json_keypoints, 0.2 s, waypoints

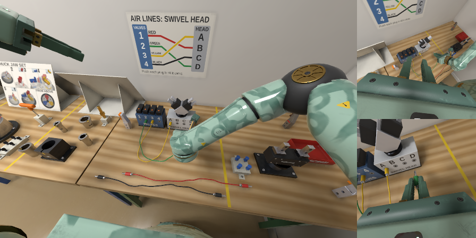R 472 12 992, 74 -5 -67, -7 -100 0, 13. L 427 327 1332, 58 -49 -65, -65 -76 -1, 26. Base. Camera 127 12 1435, 70 10 -71, 14 -99 0
{"right": {"points": [382.7, 17.3, 1071.8, 472.8, 27.9, 991.6, 470.6, -4.6, 991.5]}, "left": {"points": [358.3, 386.5, 1410.4, 412.5, 310.1, 1332.0, 442.3, 344.5, 1332.3]}, "base": [0.0, 0.0, 0.000]}

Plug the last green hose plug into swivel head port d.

{"right": {"points": [393.6, 11.7, 1059.7, 482.1, 22.7, 978.8, 482.3, 2.5, 978.8]}, "left": {"points": [358.5, 386.6, 1410.2, 412.7, 310.3, 1331.7, 442.5, 344.7, 1332.0]}}
